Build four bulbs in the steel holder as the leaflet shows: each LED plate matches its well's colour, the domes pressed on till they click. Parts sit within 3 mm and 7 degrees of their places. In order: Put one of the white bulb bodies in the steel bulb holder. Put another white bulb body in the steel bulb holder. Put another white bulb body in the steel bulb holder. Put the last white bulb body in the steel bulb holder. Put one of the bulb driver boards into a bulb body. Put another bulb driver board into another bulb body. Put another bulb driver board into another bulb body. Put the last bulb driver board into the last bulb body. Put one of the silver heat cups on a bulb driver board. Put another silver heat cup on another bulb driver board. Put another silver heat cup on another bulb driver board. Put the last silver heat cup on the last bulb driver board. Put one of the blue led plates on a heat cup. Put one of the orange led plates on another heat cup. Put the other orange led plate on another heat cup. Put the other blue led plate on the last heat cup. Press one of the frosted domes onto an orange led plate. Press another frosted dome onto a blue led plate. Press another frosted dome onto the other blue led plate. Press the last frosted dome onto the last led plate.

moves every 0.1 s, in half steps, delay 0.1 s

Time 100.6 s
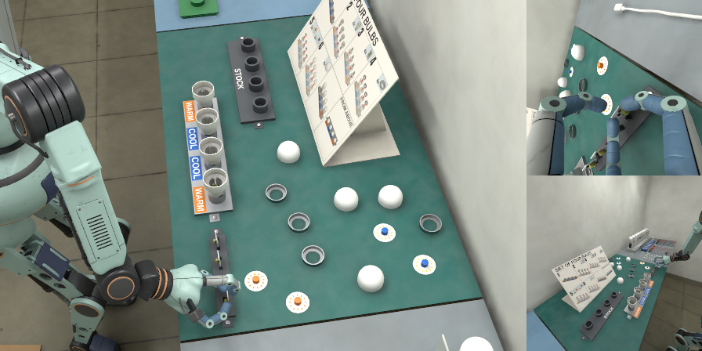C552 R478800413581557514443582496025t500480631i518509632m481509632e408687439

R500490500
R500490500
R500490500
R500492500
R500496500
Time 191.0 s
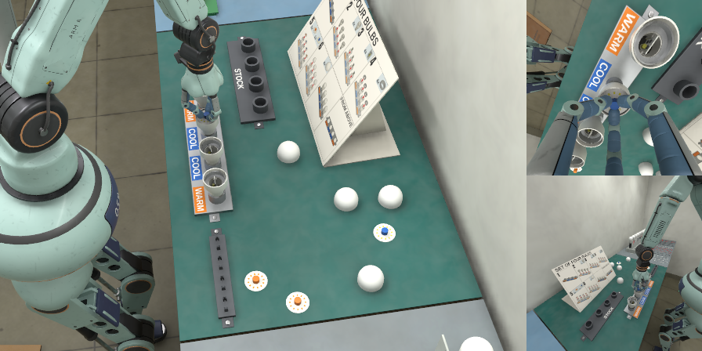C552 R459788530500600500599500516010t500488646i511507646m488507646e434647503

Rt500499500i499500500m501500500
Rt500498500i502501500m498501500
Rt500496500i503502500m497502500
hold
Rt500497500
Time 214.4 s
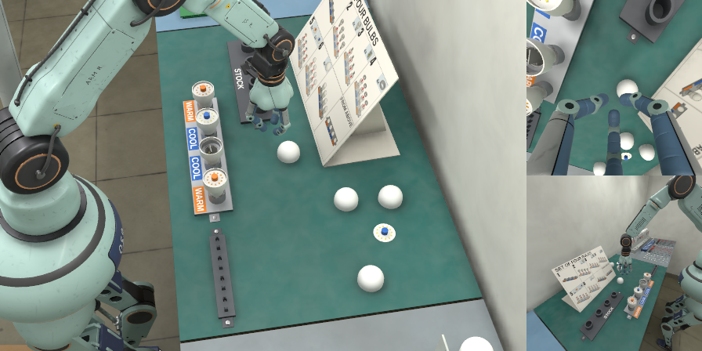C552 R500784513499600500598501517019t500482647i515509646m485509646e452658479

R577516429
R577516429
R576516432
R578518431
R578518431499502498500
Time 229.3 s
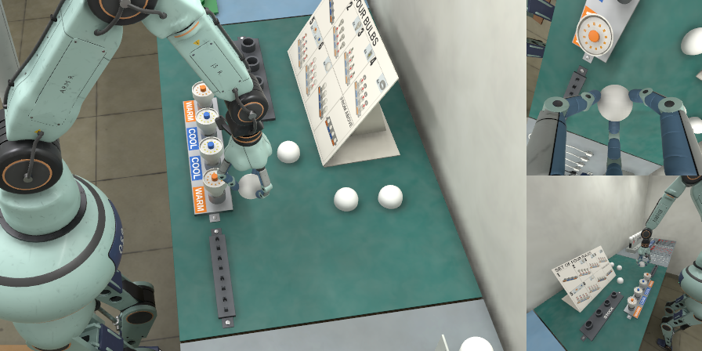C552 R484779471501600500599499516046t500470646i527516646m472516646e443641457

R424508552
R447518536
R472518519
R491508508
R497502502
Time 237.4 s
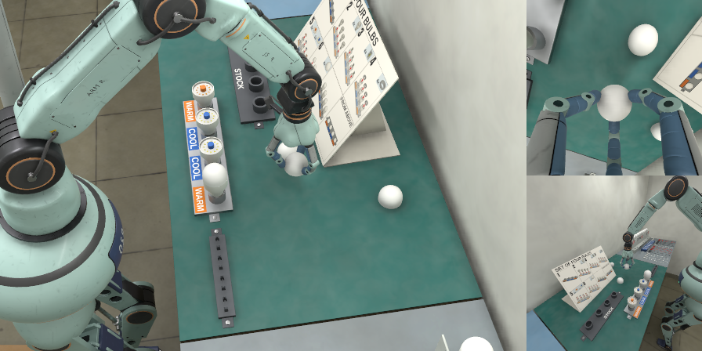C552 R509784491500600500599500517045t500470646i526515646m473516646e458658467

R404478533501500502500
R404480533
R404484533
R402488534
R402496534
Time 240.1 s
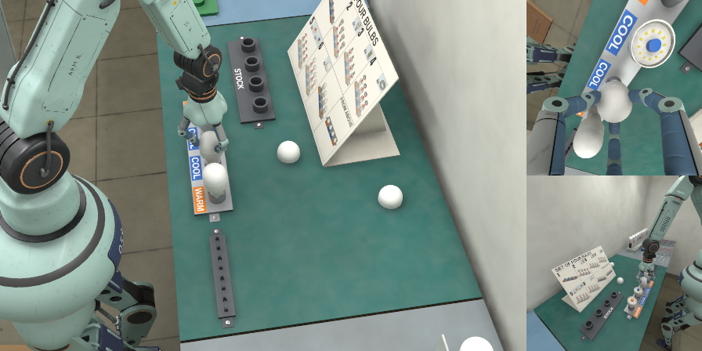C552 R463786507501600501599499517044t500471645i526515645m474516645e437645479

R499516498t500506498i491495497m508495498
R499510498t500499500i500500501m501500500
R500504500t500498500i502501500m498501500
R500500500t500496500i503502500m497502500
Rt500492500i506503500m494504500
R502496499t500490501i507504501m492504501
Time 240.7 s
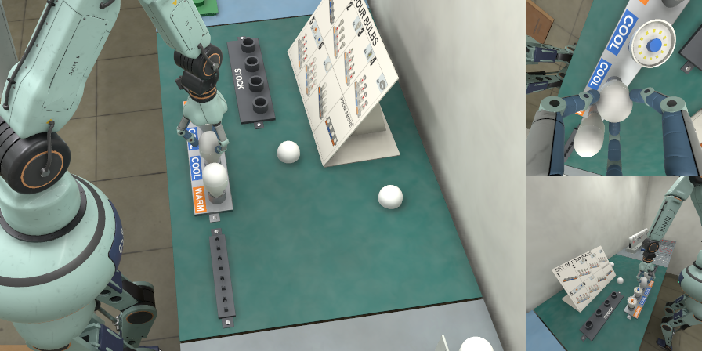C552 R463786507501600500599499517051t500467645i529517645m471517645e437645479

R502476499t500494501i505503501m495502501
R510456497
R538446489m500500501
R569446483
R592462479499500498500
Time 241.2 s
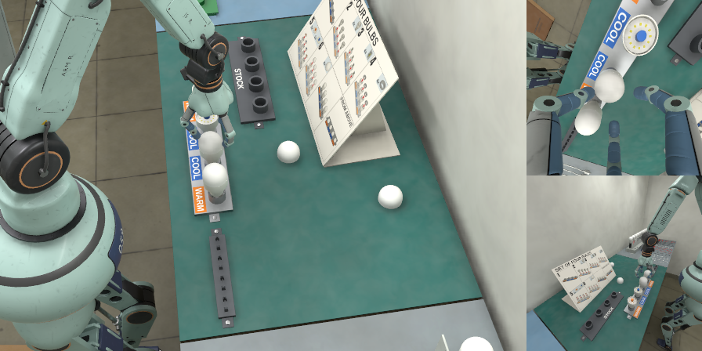C552 R468776505501600501599499517064t500460646i535520646m465520646e434641474

R601482475
R603498474
R603506474501500497500
R603512474
R603514474500502496500
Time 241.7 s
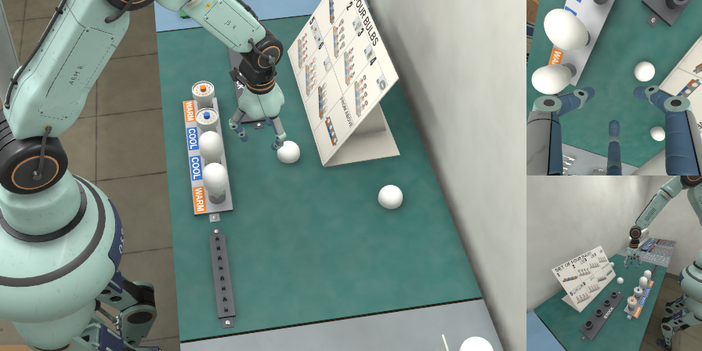C552 R497773499501600501599498517064t500460646i535520646m465520647e444645469

R603518474
R603522474
R600526474
R600528474500500496500
R600530474
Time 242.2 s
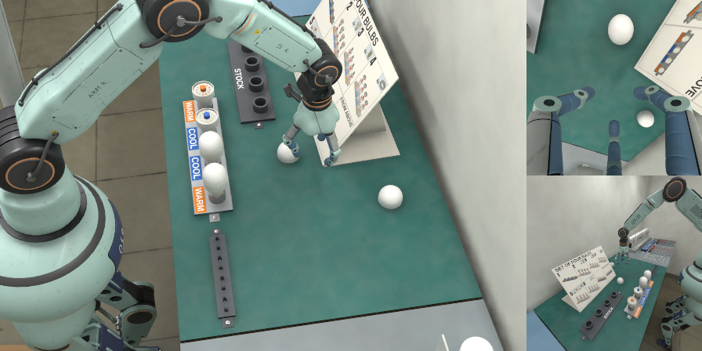C552 R525779491503600501599497516064t500460646i535520646m465520647e459659467

R599532475500500496500
R600534476
R598538477
R596542478500500496500
R590546480
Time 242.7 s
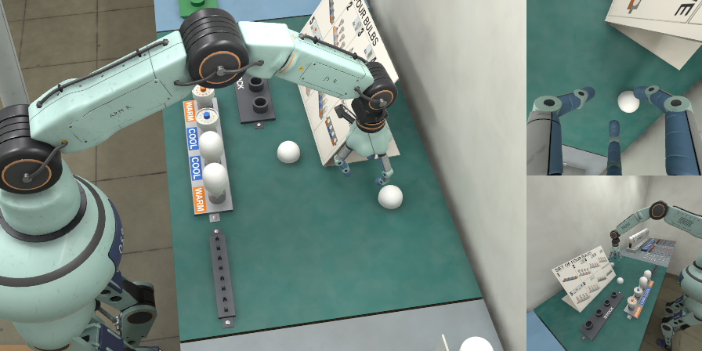C552 R553788484504600501599495516064t500460646i535520646m465520647e474682464

R567544484
R542538489
R519520496
R504508500
hold
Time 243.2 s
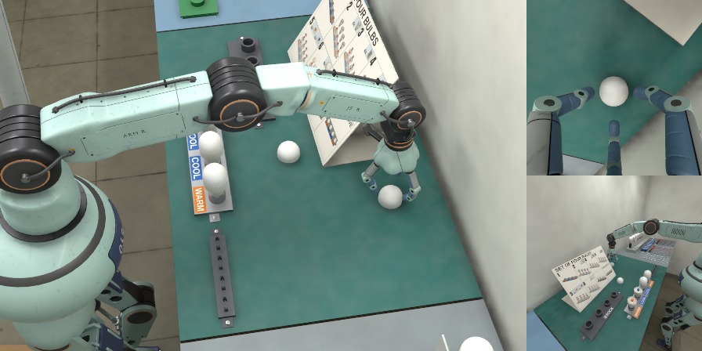C552 R566797481506600501598494516064t500460646i535520646m465520647e482707462

hold
hold
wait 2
R500518500502500499500
R500536500
R500540500
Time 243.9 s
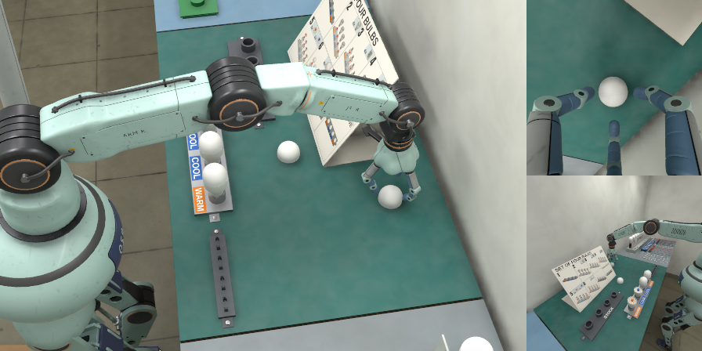C552 R566798481507600501598493516064t500460646i535520646m465520647e482707462

R500532500
R500518500
hold
hold
hold
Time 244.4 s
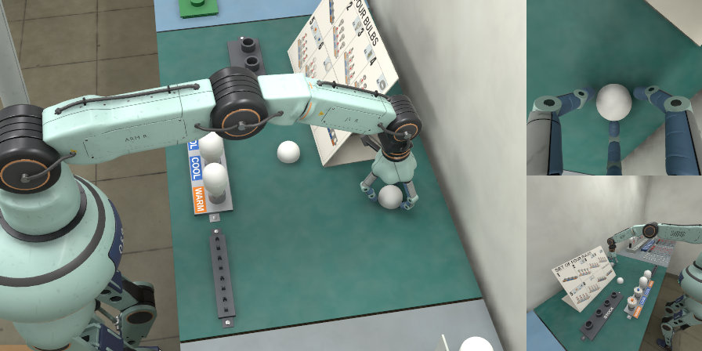C552 R566805481507600501598493516064t500460646i535520646m465520647e482712462

Rt500511500i490494500m510494500
hold
Rt500511500i490494500m510494500
Rt500502500i499499500m501499500
R500502500t500503499i495497498m505497498
Rt500506497i490494495m510494495
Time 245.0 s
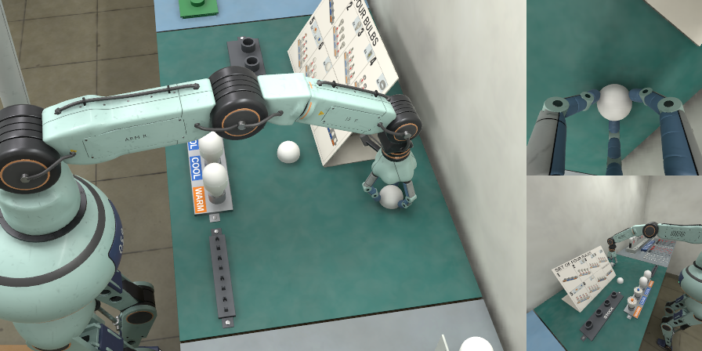C552 R566805481507600501598493516048t500469647i528516647m472516647e482712462

Rt500509497i487493495m513493495
Ri488494496
R498488501m511494496
R495466503i489494496
R478444510
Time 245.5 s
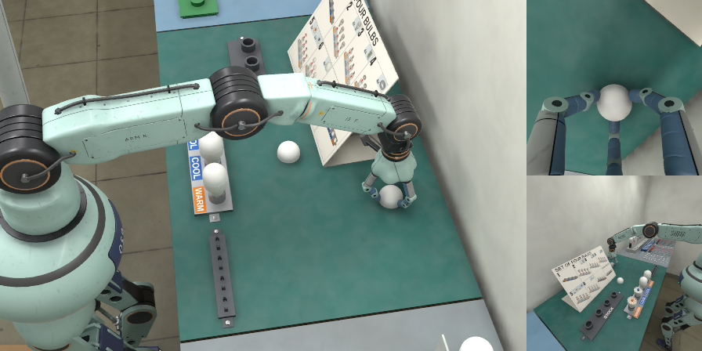C552 R566803482507600501598493516046t500469646i527515646m473516646e482709462

R452434521
R430436531
R417444540
R412458540
R409466542501498502500
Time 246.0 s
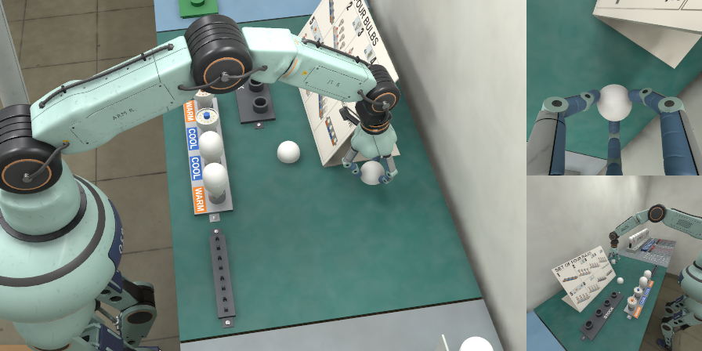C552 R552788488507600501598492516046t500469646i527515646m473516646e475683466

R407472543
R405474544
R407480543
R405482544
R403484545
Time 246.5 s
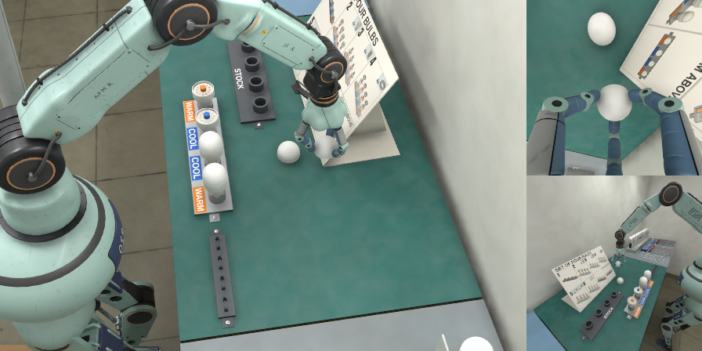C552 R526781500508600502598492517046t500469646i527515646m473516646e461662471

R405488544
R405490544
R405492544
R405494544
R403496545
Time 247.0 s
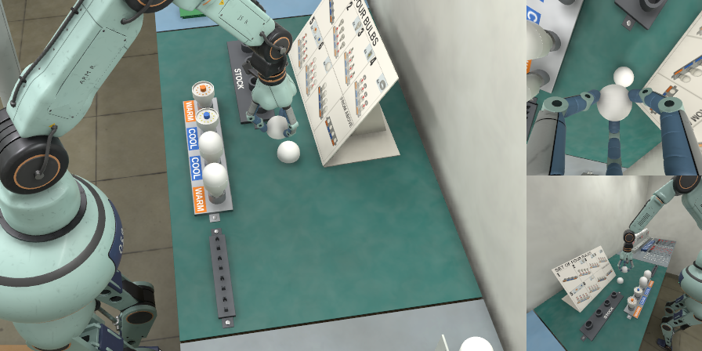C552 R499777512507600502598492517046t500469646i527515646m473516646e447651476

R405498544
R405500544
R405506544
R407510543
R420516538
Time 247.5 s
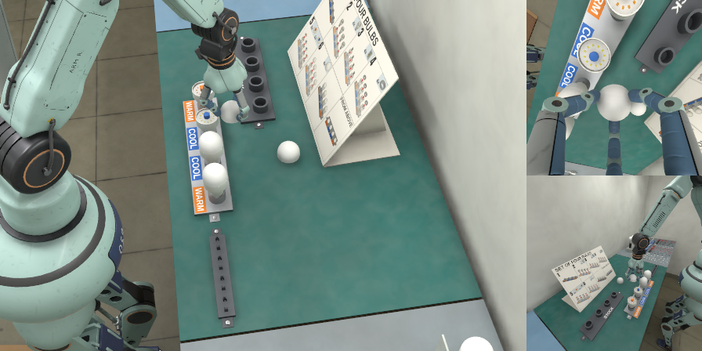C552 R472777524507600502598492517046t500469646i527515646m473516646e435646482

R445522525t500508497m510493496
R469520514
R489510504
hold
hold
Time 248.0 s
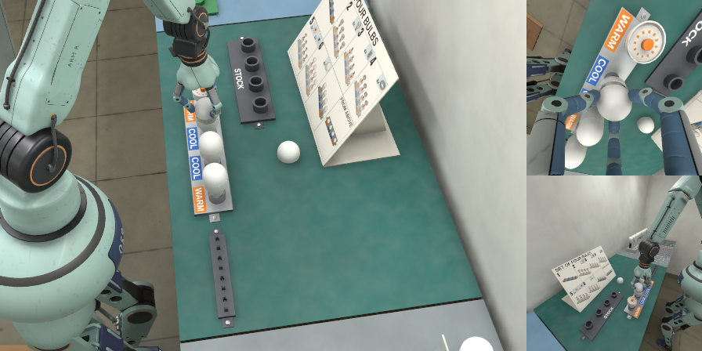C552 R459782530507600502598493517046t500469646i527515646m473515646e430647488

hold
hold
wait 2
R498506501t500512496i485492495m514491495
R499512503t500513496i484491494m515491494
R499516503m516490494
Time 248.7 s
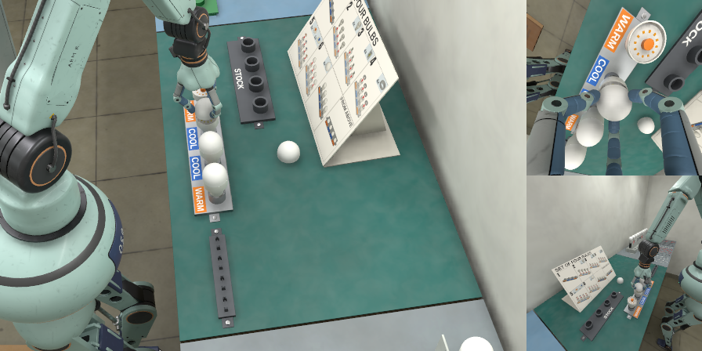C552 R459782530507600502598493517046t500469646i527515646m473515646e431647488

R500516500
R500516500
R500518500
R500520500
R500524500m516491494
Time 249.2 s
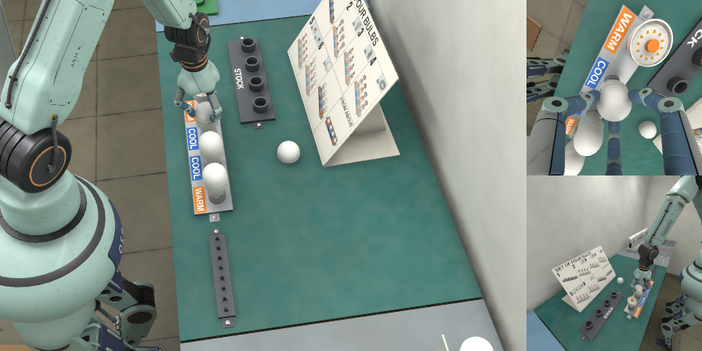C552 R459786531507600502598493517045t500470646i527515646m473515646e432649491

R500524500
hold
hold
R502516499t500506499i492495498m508495498
R502510499t500499500i499500500m500500501
R501504502t500498500i502501500m498501500
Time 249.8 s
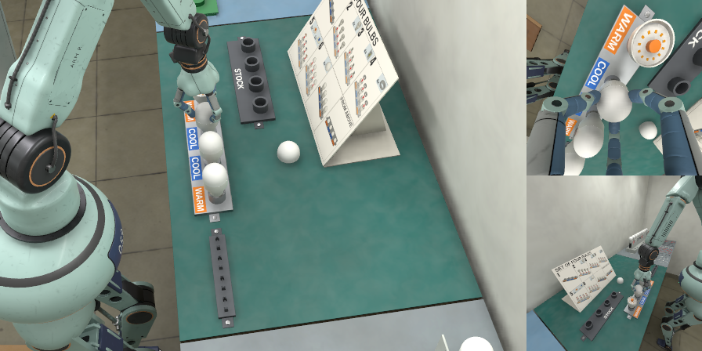C552 R459786530507600502598493517045t500470645i527516645m474515645e432649491

R501500502t500496500i503502500m497502500
Rt500493500i506503500m494503500
R502496499t500491501i507504501m493504501
R500476500t500494501i505503501m495503501
R503456498
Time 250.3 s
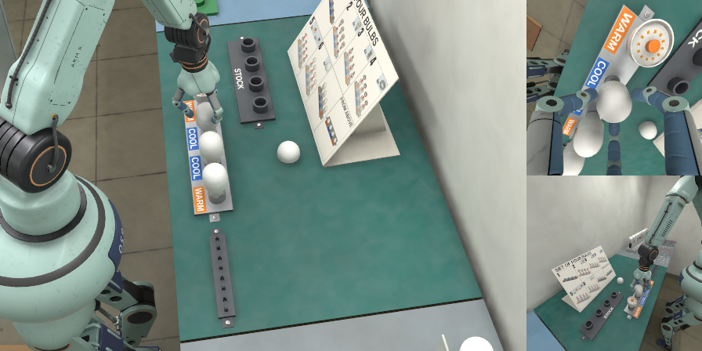C552 R459786531507600502598493517059t500462646i533519646m468519646e432649490

R524444493
R547448486499500503500
R576474479499500505500
R593504473
R599526472498500504500
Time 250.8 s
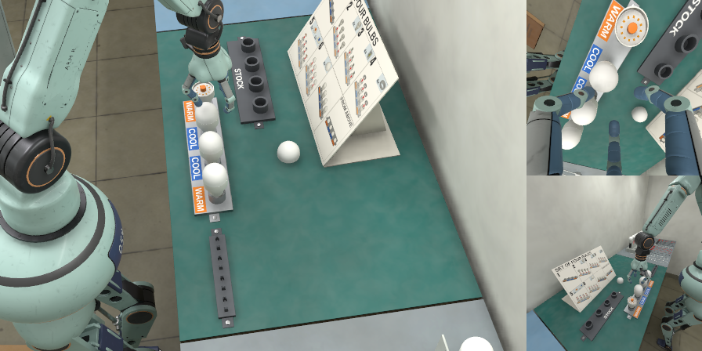C552 R469774528505600502598495517064t500460647i535520647m465520646e432645483

R598536473
R593544473499500503500
R589550474499500503500
R584556477
R577560478498500501500
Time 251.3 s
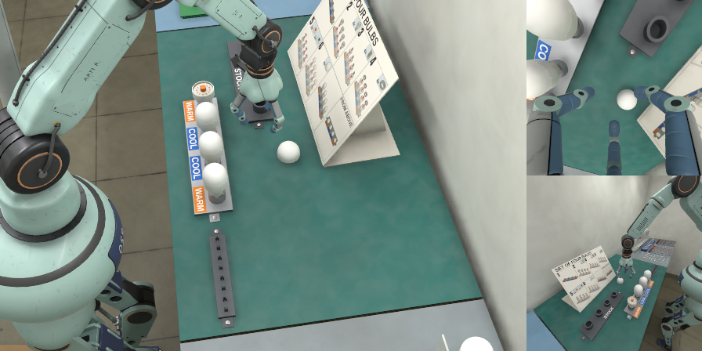C552 R495784520501600501599499517065t500460647i535520647m465520646e450657483

R554554485
R530544492
R511526496
hold
hold
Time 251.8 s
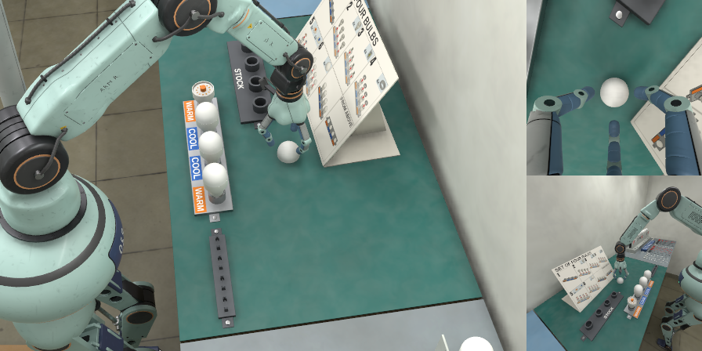C552 R508797516500600500599500517065t500460647i535520647m465520647e460670483

hold
hold
hold
hold
R502518499
R501538497
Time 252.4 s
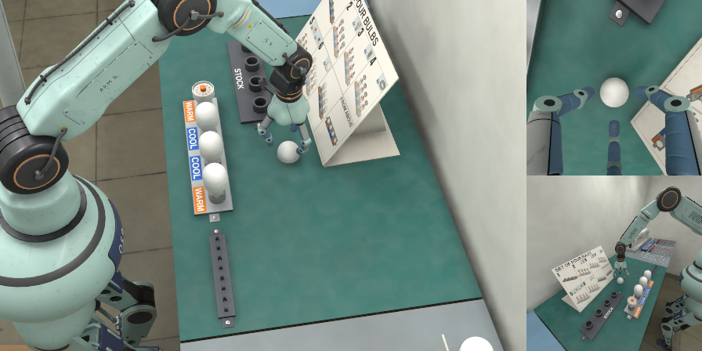C552 R508797516500600500599500517065t500460647i535520647m465520647e460670483

R501542497
R500532500
R500518500
hold
hold
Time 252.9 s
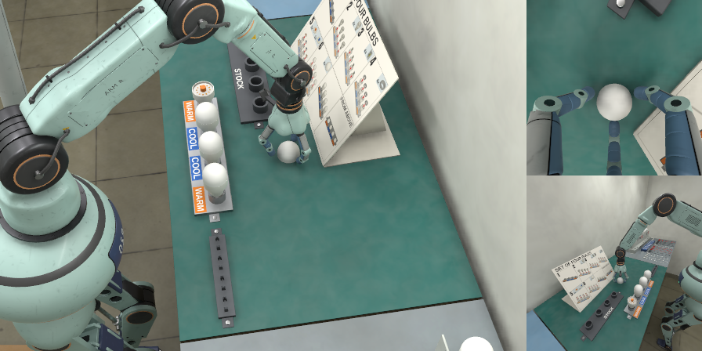C552 R508805516500600500599500517065t500460647i535520647m465520647e463676485

hold
Rt500512500i490494500m510494500
hold
Rt500512500i490494500m510494500
Rt500502500i498499500m502499500
Rt500503499i495497498m505497498
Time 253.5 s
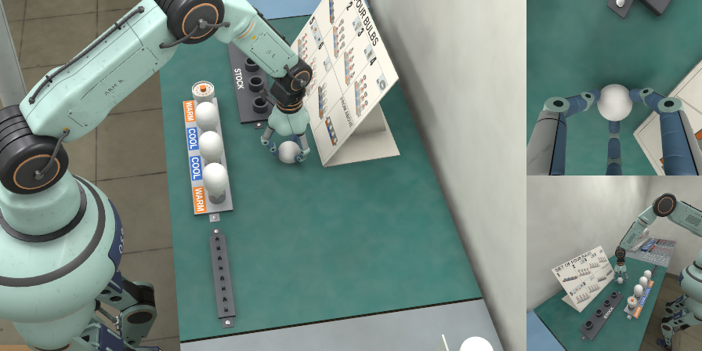C552 R508805516500600500599500517048t500469647i528517647m472516647e463676485

Rt500507497i490494496m510494496
Rt500509496i487493495m512493495
Ri488493495
R498490501
R495470503
R480452514i489494496
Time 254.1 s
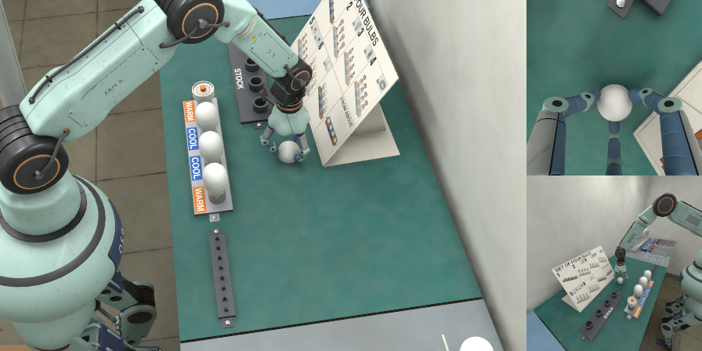C552 R508805516500600500599500517045t500470646i527515646m473515646e462675485

R457444530501502502500
R440446544
R433452551500500500500
R428460551
R425464553
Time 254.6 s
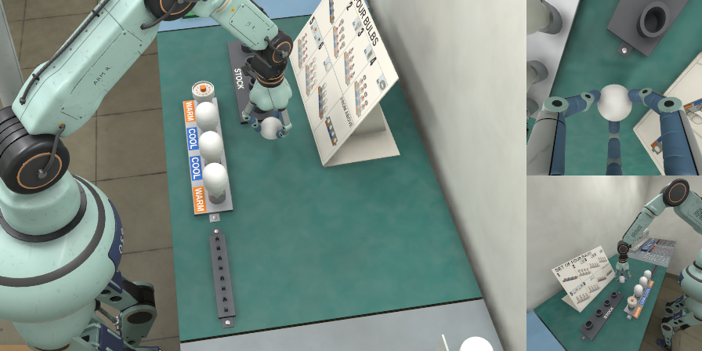C552 R496791525500600500599500516045t500470646i527515646m473515646e452663487

R424466556
R424470556
R425474553
R423476554
R421482555
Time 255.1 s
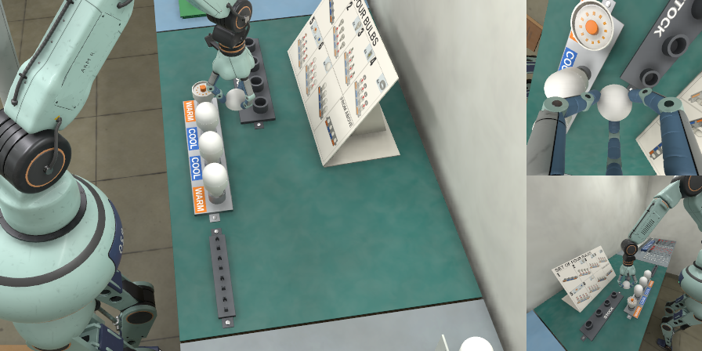C552 R475782540500600500599500516045t500470646i527515646m473515646e439656493

R424488556
R437500546
R456512532
R477516516
hold
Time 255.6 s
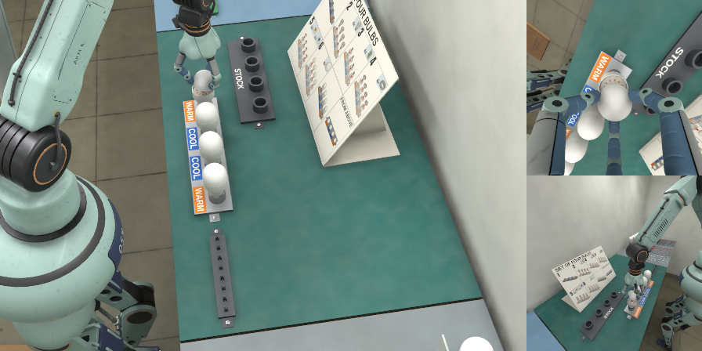C552 R456780553500600500599500516045t500470646i527515646m473515646e430655499

R498502501
hold
hold
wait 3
R500506500t500512496i485492494m515490494
R500512500t500513495i484491493m516490493
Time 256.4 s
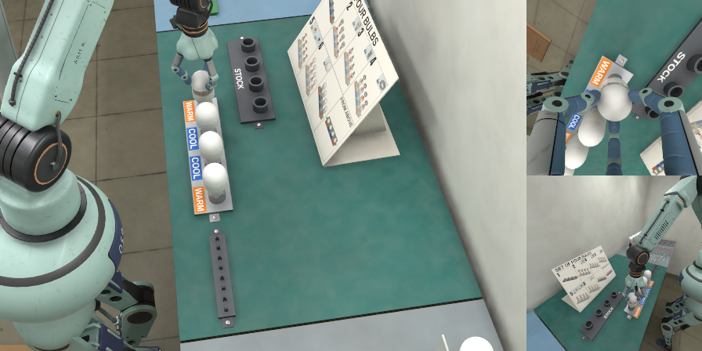C552 R455781554500600500599500516045t500470646i527515646m473515646e429656500

R500514500
R500516500
R500518500
R500518500
R500518500
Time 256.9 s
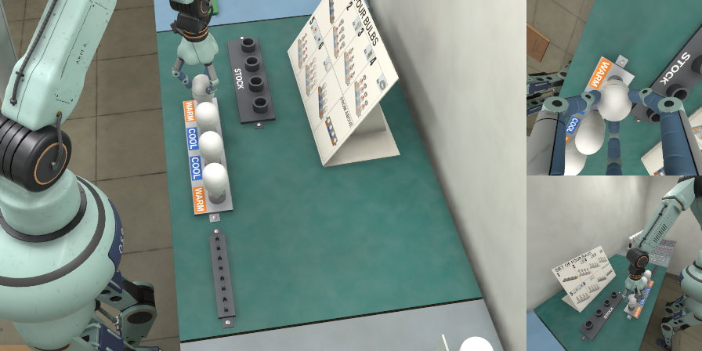C552 R455785554500600500599500516044t500470646i527515646m473515646e430658502

R500524500
hold
hold
R499524498t500515496i481489493m519490493
R499526498t500518493i477487490m523488490
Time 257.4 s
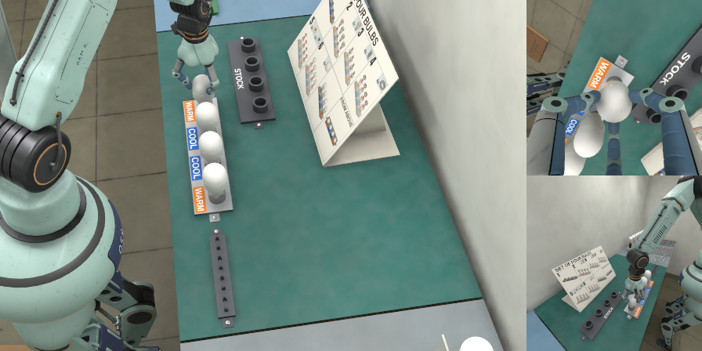C552 R455786554500600501599500516044t500470645i527515645m474515645e431658502

R499528498t500519493i476487490m523487490
R500530500
R498532501
R498534501
hold
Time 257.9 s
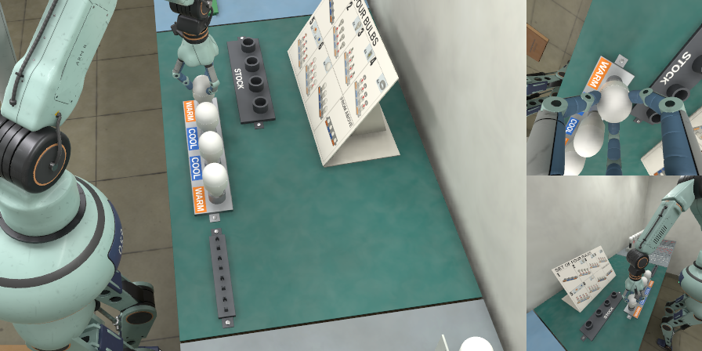C552 R455786554501600500599499516043t500471645i526516645m474514644e430659502

hold
R498524501t500509497i488493496m512493496
R498514501t500499500i499500500m501500500
R500506500t500498500i502501500m498501500
R500500500t500496500i503502500m497502500
Rt500489501i510505501m490506501
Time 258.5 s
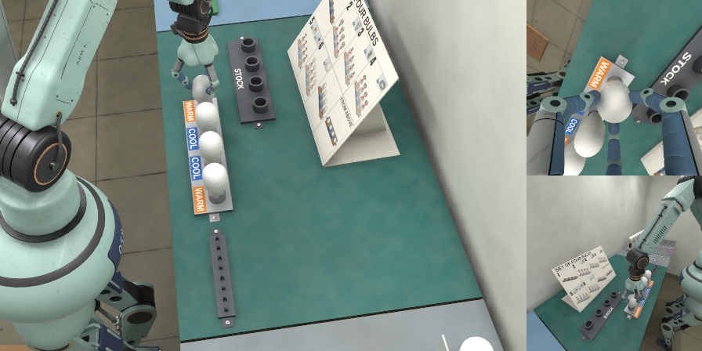C552 R455786554500600500599500517046t500469645i527517645m474515644e430658502

R500496500t500482501i515508501m485509502
R500480500t500486501i512506501m487508502
R496462500t500493501i506503501m493505502
R485440497
R472424496
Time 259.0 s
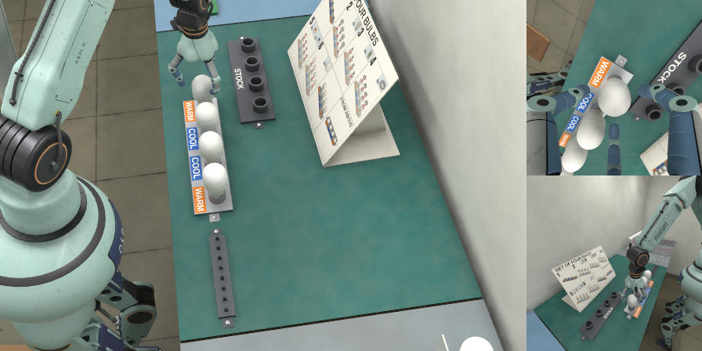C552 R455782554500600500599500516079t500452646i541524646m458524646e429656500

R461424493
R454432492
R460454495
R470478497
R485494497
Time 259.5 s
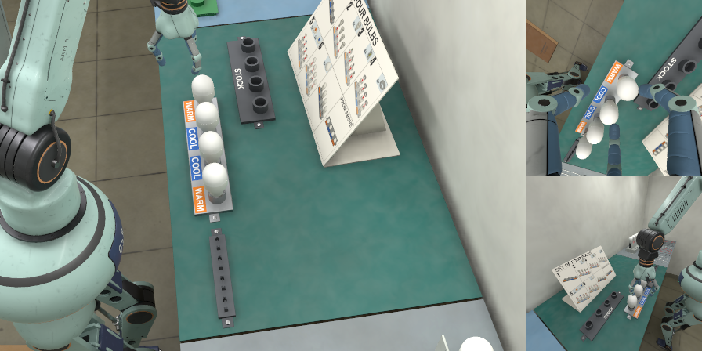C552 R445763552500600501599500516080t500452647i541524647m458524647e420644491

hold
hold
hold
hold
hold
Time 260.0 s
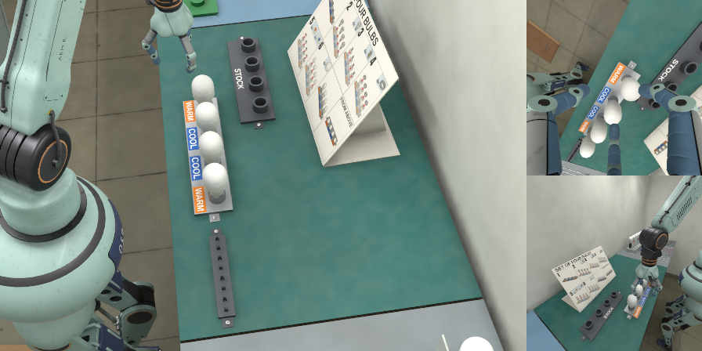C552 R443762552500600500599500516079t500452647i541524647m458524647e419643490

hold
hold
hold
hold
hold
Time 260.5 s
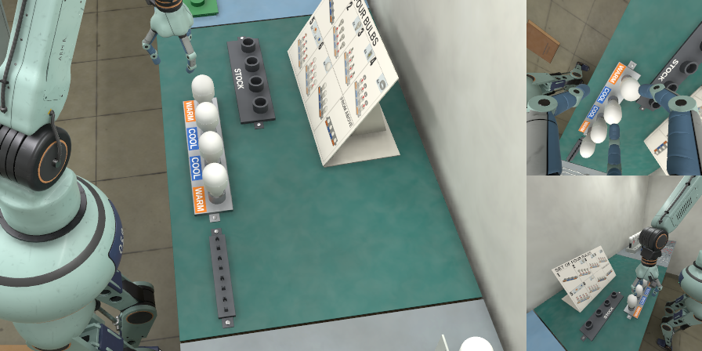C552 R443762552500600500599500516079t500452647i541524647m458524647e419643490

done
